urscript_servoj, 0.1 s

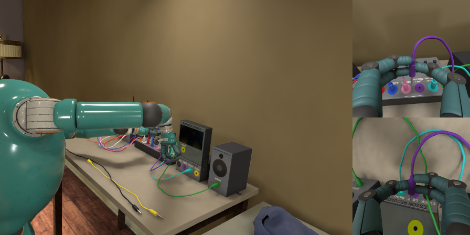R joints 91 46 -83 75 80 -86 -43, 578 -223 80, 12 -26 -96, -1 97 -26, 6, tips 0 -11 128, 12 11 129, -12 12 130. L joints 57 17 -46 87 -23 -65 151, 668 15 158, 98 -2 -18, -4 -99 -12, 5, tips 0 14 130, 12 -6 131, -12 -9 131. Torso joints 484. Base. Camera -207 -1089 554, 66 72 -22, 75 -65 9
servoj([1.5945, 0.8014, -1.4547, 1.3044, 1.3962, -1.5021, -0.7452]) # right
rq_move(244) # right
set_thumb([0.000, -0.011, 0.128]) # right
set_index([0.012, 0.011, 0.129]) # right
set_middle([-0.012, 0.012, 0.130]) # right
servoj([0.9868, 0.2951, -0.7949, 1.5239, -0.3983, -1.1318, 2.6310]) # left
rq_move(245) # left
set_thumb([0.000, 0.014, 0.130]) # left
set_index([0.012, -0.006, 0.131]) # left
set_middle([-0.012, -0.009, 0.131]) # left
set_torso([0.484])
set_base([0.000, 0.000, 0.0000])

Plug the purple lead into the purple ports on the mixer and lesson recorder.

servoj([1.5484, 0.7682, -1.4777, 1.2501, 1.3584, -1.4383, -0.8017]) # right
rq_move(255) # right
set_thumb([0.000, 0.003, 0.117]) # right
set_index([0.012, 0.000, 0.122]) # right
set_middle([-0.012, -0.001, 0.122]) # right
servoj([0.9492, 0.1678, -0.7492, 1.3331, -0.6169, -1.0113, 2.7469]) # left
rq_move(255) # left
set_thumb([0.000, -0.004, 0.117]) # left
set_index([0.012, 0.007, 0.122]) # left
set_middle([-0.012, 0.008, 0.121]) # left
set_base([0.000, 0.000, -0.0001])
